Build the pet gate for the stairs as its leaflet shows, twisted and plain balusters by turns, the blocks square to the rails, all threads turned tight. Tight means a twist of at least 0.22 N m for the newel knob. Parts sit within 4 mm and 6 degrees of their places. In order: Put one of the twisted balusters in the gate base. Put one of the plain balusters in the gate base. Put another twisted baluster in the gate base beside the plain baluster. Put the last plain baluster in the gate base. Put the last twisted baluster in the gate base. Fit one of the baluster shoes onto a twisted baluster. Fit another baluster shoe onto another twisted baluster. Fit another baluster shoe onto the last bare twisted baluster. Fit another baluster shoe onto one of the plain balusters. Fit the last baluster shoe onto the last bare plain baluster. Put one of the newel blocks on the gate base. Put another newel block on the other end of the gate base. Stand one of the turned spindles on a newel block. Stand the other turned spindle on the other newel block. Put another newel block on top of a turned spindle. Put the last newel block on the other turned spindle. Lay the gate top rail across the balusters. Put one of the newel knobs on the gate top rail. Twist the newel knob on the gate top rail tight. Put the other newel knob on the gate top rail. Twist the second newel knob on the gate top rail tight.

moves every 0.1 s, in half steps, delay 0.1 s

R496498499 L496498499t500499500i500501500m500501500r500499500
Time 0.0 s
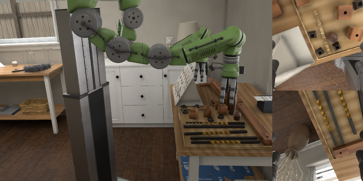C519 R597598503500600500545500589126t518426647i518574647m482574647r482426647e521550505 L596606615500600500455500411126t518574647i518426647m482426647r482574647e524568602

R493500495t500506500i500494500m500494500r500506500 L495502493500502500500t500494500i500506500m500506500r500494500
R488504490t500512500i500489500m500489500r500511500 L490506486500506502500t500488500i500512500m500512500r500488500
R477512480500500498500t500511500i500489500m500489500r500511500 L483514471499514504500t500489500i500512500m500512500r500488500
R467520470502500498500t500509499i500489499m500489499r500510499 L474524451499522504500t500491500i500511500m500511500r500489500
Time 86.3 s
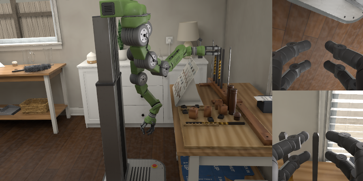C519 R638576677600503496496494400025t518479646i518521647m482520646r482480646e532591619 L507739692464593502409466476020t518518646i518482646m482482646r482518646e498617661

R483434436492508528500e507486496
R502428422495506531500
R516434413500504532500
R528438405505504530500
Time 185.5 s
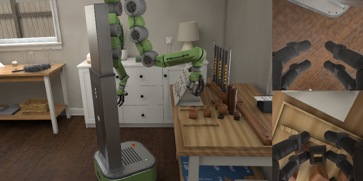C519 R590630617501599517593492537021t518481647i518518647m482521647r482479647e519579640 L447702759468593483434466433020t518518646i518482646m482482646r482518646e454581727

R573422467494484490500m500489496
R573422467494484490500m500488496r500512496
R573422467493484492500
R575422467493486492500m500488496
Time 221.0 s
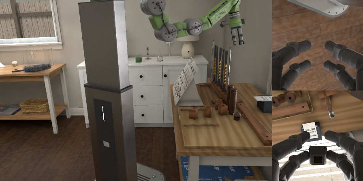C519 R656558638518598492529502596021t518482646i518519647m482521647r482479647e580530618 L423702665481593470476466409020t518518646i518482646m482482646r482518646e445581641

R481494604506480511500r500514496
R470508602506480514500r500514495
R462518598505480515500m500485495
R459528590504480517500r500515495
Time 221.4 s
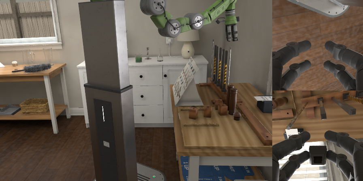C519 R654557660510599498515500599021t518482646i518519647m482521647r482479647e584523628 L423702665481593470476466409020t518518646i518482646m482482646r482518646e445581641

R461536576501482517500
R467538554501486514500m500484495
R479536532502490510500r500516495
R488530516
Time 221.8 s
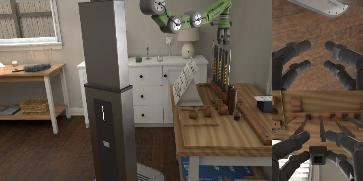C519 R646564677498600499502501600021t518482646i518519647m482521647r482480647e584522636 L423702665481593470476466409020t518518646i518482646m482482646r482518646e445581641

R494520503m500484494
R496510499500500500500m500483494
Rr500517494
hold
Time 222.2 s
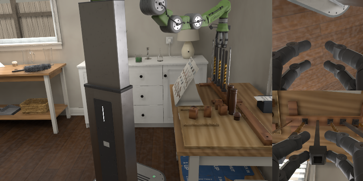C519 R645569679496600499500501600021t518482646i518519647m482520647r482479647e584524637 L423702665481593470476466409020t518518646i518482646m482482646r482518646e445581641

R497498497m500482494
Rr500518494
Rm500482493r500518493
hold
Rr500519493
R497498497m500481493
R498500496
R498504496
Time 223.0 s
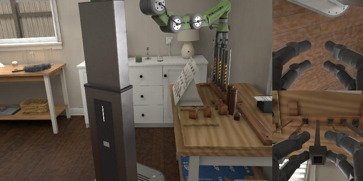C519 R645570679496600499500501600021t518482646i518519647m482520647r482480647e584524637 L423702665481593470476466409020t518518646i518482646m482482646r482518646e445581641

R497510497r500520493
R497516497m500480492
R497522497r500520492
R496530499500502497500r500521492
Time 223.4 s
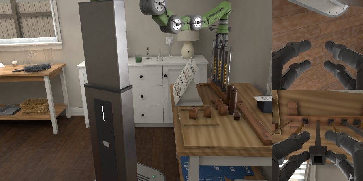C519 R645573678496600499500501600021t518482646i518519647m482520647r482480647e584526637 L423702665481593470476466409020t518518646i518482646m482482646r482518646e445581641

R496534499501502490500
R493538499501500482500m500479492
R493538499500498473500
R490536499500500465500r500522492
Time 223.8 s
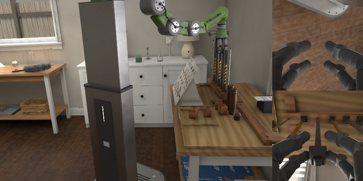C519 R645581678505600499500501600021t518482646i518519647m482520647r482480647e581534636 L423702665481593470476466409020t518518646i518482646m482482646r482518646e445581641

R492532500500500462500r500522491
R493532499500500462500
R494538497501500463500m500478491
R496546499500500467500r500523491
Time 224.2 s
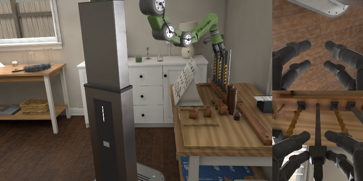C519 R644588678532595499500501600021t518482646i518519647m482520647r482480647e569550633 L423702665481593470476466409020t518518646i518482646m482482646r482518646e445581641

R497556500499500475500
R497568500499500483500
R499580499501502493500m500477491
R499590499501502501500
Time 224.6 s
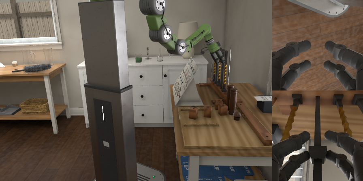C519 R645601678547589499501501600021t518482646i518519647m482520647r482480647e560561629 L423702665481593470476466409020t518518646i518482646m482482646r482518646e445581641

R499592499502500507500r500524491
R499596499502500510500r500524490
R499596499500500508500m500477490
R498598496500500506500m500476490
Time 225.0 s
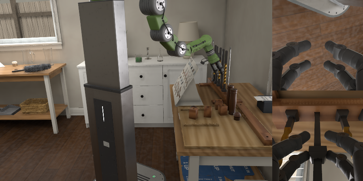C519 R645621679542591499502501600021t518482646i518519647m482520647r482480647e560563628 L423702665481593470476466409020t518518646i518482646m482482646r482518646e445581641

R498594496r500525490
R497586497501500501500
R499568499
R499550499
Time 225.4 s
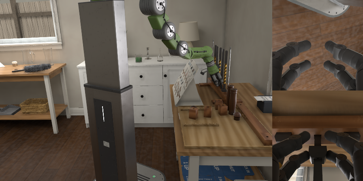C519 R644641678540592499502501600021t518482646i518519647m482520647r482480647e562563630 L423702665481593470476466409020t518518646i518482646m482482646r482518646e445581641

R499532499m500475490
R497516497r500526490
R499504499r500526489
hold
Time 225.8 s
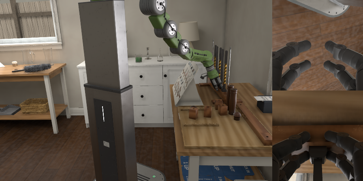C519 R644647678540592499502500600021t518482646i518519647m482520647r482480647e564561632 L423702665481593470476466409020t518518646i518482646m482482646r482518646e445581641

R499500499m500475489
Rr500527489
Rm500474489
hold
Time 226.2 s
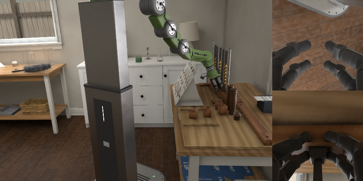C519 R644647679540592499502500600021t518482646i518519647m482520647r482480647e565561632 L423702665481593470476466409020t518518646i518482646m482482646r482518646e445581641

Rt500495500i500505500m500479490r500523490
Rt500491500i500508499m500483491r500518491
Ri500508500m500485492r500517492
Ri500505500m500486493r500515492
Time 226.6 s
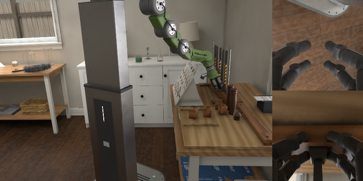C519 R644647678540592499502500600032t518475646i518524646m482521646r482480646e565561632 L423702665481593470476466409020t518518646i518482646m482482646r482518646e445581641

Rm500486494r500513493
Rm500487495r500512494
R496494499m500488495r500511495
R493488499m500490496r500510497
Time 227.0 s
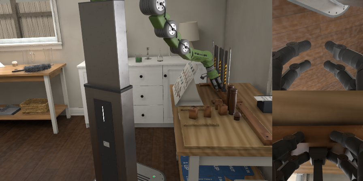C519 R645647678540592499502500600038t518473646i518527647m482521645r482480644e565561632 L423702665481593470476466409020t518518646i518482646m482482646r482518646e445581641

R484480499500502500500m500491497r500509497
R474470498499502501500m500492497r500507498
R464462495499504504500m500493498r500506498
R461458486496510507500m500502501r500497502
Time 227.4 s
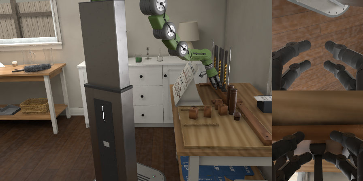C519 R641643678539592498503501600038t518473646i518527647m482515642r482485643e561564630 L423702665481593470476466409020t518518646i518482646m482482646r482518646e445581641

R463462475494516513500m500511504r500490504
R470472459491524516500m500512504r500489504
R477482444488528519500r500492502
R484486434488532519500
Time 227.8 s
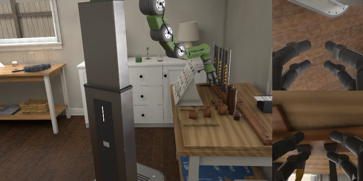C519 R634636672530595489516506599038t518473646i518527647m482525646r482476646e558566628 L423702665481593470476466409020t518518646i518482646m482482646r482518646e445581641

R487484428490534518500
R485478427492536517500
R489468428495536514500
R493458434498534509500
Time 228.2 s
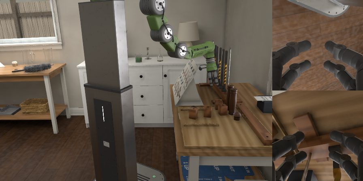C519 R630632657513597479538515591038t518473646i518527647m482527647r482473647e560565625 L423702665481593470476466409020t518518646i518482646m482482646r482518646e445581641

R497448443504530501500
R504438460511524491500
R508432480513512482500
R506434503514500475500
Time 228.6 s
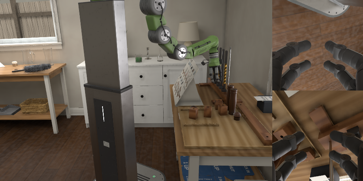C519 R631621647512598482555508583038t518473646i518527647m482527647r482473647e558566618 L423702665481593470476466409020t518518646i518482646m482482646r482518646e445581641

R502438518514490470500
R497444530513484468500
R492448533511480470500
R488454535508478470500
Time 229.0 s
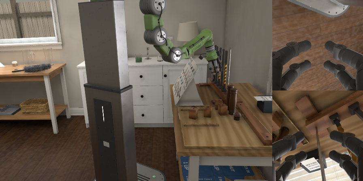C519 R631608652534594494548488587038t518473646i518527647m482527647r482473647e550570614 L423702665481593470476466409020t518518646i518482646m482482646r482518646e445581641

R483456533507478469500
R482456532507478469500
R477458531507476469500
R473460527504476469500
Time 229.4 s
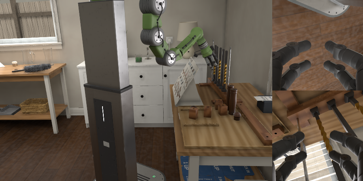C519 R629598660554584506528475593038t518473646i518527647m482527647r482473647e541573611 L423702665481593470476466409020t518518646i518482646m482482646r482518646e445581641

R471460523504478469500
R471460520503478467500
R470462516501478469500
R467462513501478469500
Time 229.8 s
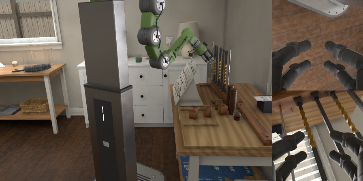C519 R623590665570569518506469595038t518473646i518527647m482527647r482473647e531576604 L423702665481593470476466409020t518518646i518482646m482482646r482518646e445581641

R467462513501478469500
R469464510501480472500
R473470506500484476500
R480478504501488484500
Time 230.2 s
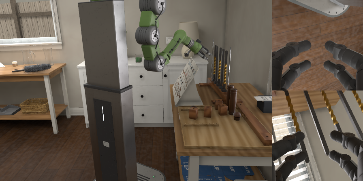C519 R617581668579553530485470594038t518473646i518527647m482527647r482473647e522578596 L423702665481593470476466409020t518518646i518482646m482482646r482518646e445581641

R490488502500494492500
hold
R499500499
R499500499
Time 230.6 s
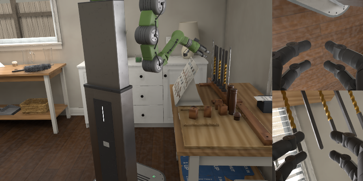C519 R615579668581549533480471594038t518473646i518527647m482527647r482473647e520578592 L423702665481593470476466409020t518518646i518482646m482482646r482518646e445581641

hold
hold
hold
R500500497
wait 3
B500500498
B500500489
B500500475
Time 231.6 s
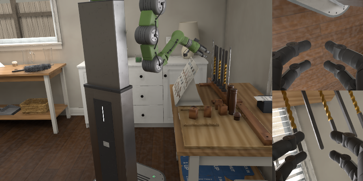C519 R615579668581549532480471594038t518473646i518527647m482527647r482473647e520578592 L423702665481593470476466409020t518518646i518482646m482482646r482518646e445581641

R501498499 B500501460
B500501448
B501501438
B501501431
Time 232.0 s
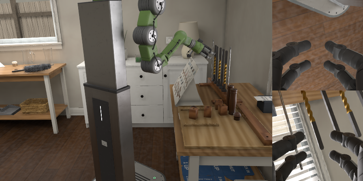C519 R621579652584549524490471595038t518473646i518527647m482527647r482473647e518578587 L429702670478593472466466412020t518518646i518482646m482482646r482518646e448581644

B500501426
B500501426
B501501429
R496500498501500498500 B501502435
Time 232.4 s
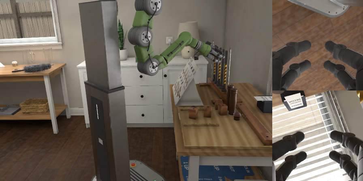C519 R627579620587549505510471595038t518473646i518527647m482527647r482473647e512578578 L443702678472593477449466421020t518518646i518482646m482482646r482518646e456581648

B500501444
B500501455
B500500469
B500500484
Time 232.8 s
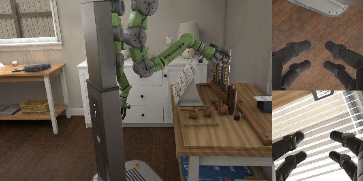C519 R626579594587548491526471592038t518473646i518527647m482527647r482473647e506578572 L455702682469593482436466431020t518518646i518482646m482482646r482518646e463581650

R500498500
hold
hold
hold
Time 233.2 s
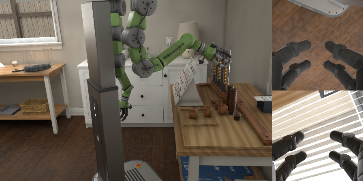C519 R626579590587548488529471591038t518473646i518527647m482527647r482473647e505578571 L457702682468593483434466433020t518518646i518482646m482482646r482518646e464581651

hold
hold
R494508499500500502500t500497500i500504500m500504500r500496500
R488520499499500506500t500491500i500509500m500509500r500491500
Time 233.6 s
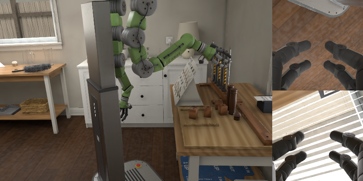C519 R626579590587548488529471591039t518473646i518527647m482527647r482473647e505578571 L457702682469593483434466433020t518518646i518482646m482482646r482518646e464581651

R480542500497500512500m500509500r500491500
R471558502497500516500
R463574502496500520500
R457584501495498523500
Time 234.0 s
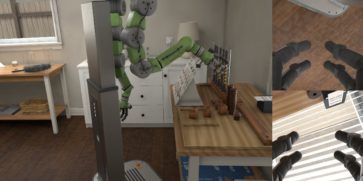C519 R621589590582556487531475592055t518464646i518535647m482535647r482464647e502578570 L457702682469593483434466433020t518518646i518482646m482482646r482518646e464581651

R455588500495498523500
R455588500497500524500
R455590500496500526500
R454590502494500525500
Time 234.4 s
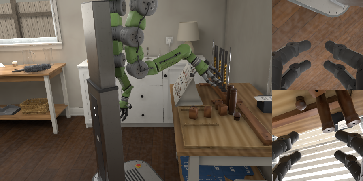C519 R611609590571569485534484593056t518464646i518536647m482536647r482464647e498578568 L457702682469593483434466433020t518518646i518482646m482482646r482518646e464581651

R454588502494500525500
R454586502494500525500
R459578501495500523500
R465566500495500521500
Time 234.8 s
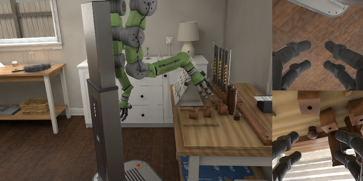C519 R601628591558580482536495593056t518464646i518536647m482536647r482464647e497578566 L457702682469593483434466433020t518518646i518482646m482482646r482518646e464581651

R475546501499500516500
R484528500500500508500
R490514500
R496504499500500502500
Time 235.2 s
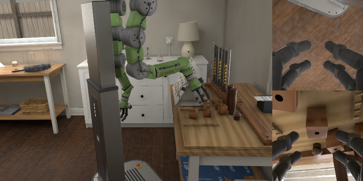C519 R596637591550585481537500593056t518464646i518536647m482536647r482464647e497579566 L457702682469593483434466433020t518518646i518482646m482482646r482518646e464581651

hold
hold
R502504500
R504512499
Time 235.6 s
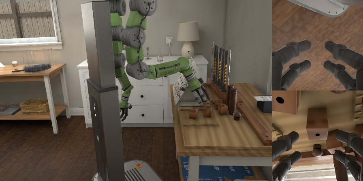C519 R596637591549585481536500593056t518464646i518536647m482536647r482464647e497579566 L457702682469593483434466433020t518518646i518482646m482482646r482518646e464581651

R507526495
R510534494
R511540494
R511540496
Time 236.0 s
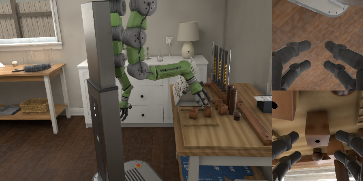C519 R598643590549585480537500593056t518464646i518536647m482536647r482464647e499579568 L457702682469593483434466433020t518518646i518482646m482482646r482518646e464581651

R511532498
R505524497
R503514497
R500506498
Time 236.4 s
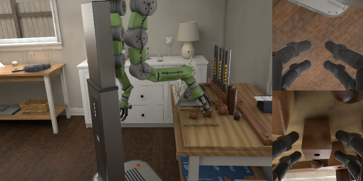C519 R600650589549585480537500593056t518464646i518536647m482536647r482464647e501580569 L457702682469593483434466433020t518518646i518482646m482482646r482518646e464581651

R500502500
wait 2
Rt500503500i500497500m500497500r500503500
Rt500508500i500492500m500492500r500508500
Rt500512500i500488500m500488500r500512500
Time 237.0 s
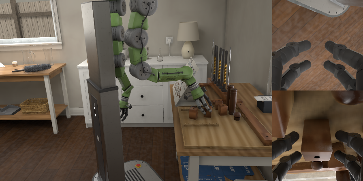C519 R600650589549585481537500593053t518465646i518534647m482535647r482465647e501580569 L457702682469593483434466433020t518518646i518482646m482482646r482518646e464581651

Rt500503499i500494499m500494499r500506499
Rt500513496i500481494m500481494r500519494
Rt500524491i500465485m500466486r500534486
Rt500532486i500457478m500458478r500543478
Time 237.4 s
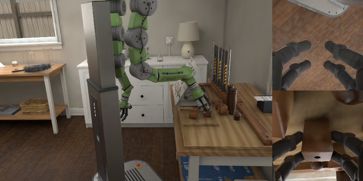C519 R600651589549585481537500593037t518473646i518526646m482526646r482473646e501580569 L457702682469593483434466433020t518518646i518482646m482482646r482518646e464581651

R498494500t500530487i500458479m500459480
R496484499t500530487r500542479
R496470501
R495458503
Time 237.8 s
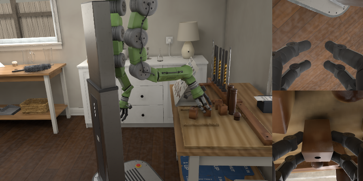C519 R600648589549585481537500593035t518474645i518526645m482526645r482474646e501580569 L457702682468593483434466433020t518518646i518482646m482482646r482518646e464581651

R502440511500498500500
R508428518500496502500
R522418531498492502500
R532412542498490500500
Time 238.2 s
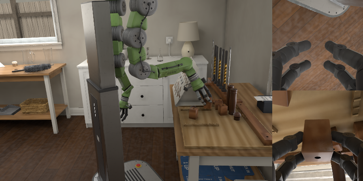C519 R601635592549585482534500594035t518474645i518526645m482526645r482474646e501579569 L457702682469593483434466433020t518518646i518482646m482482646r482518646e464581651

R539410547497488497500
R542412550497486497500
R544414551497486495500
R544412551499488494500
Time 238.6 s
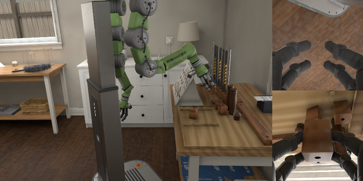C519 R609616603552584485525502597035t518474645i518526645m482526645r482474646e510578573 L457702682468593483434466433020t518518646i518482646m482482646r482518646e464581651

R543412548499490494500
R543410546499490494500
R543408544501490494500
R544408542501492494500
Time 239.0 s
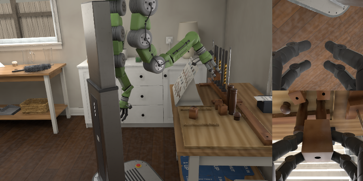C519 R619598613557581488518502598035t518474645i518526645m482526645r482474646e521575580 L457702682468593483434466433020t518518646i518482646m482482646r482518646e464581651

R542406542503492497500
R540406542503492497500
R538404539503492497500
R537404539502492498500
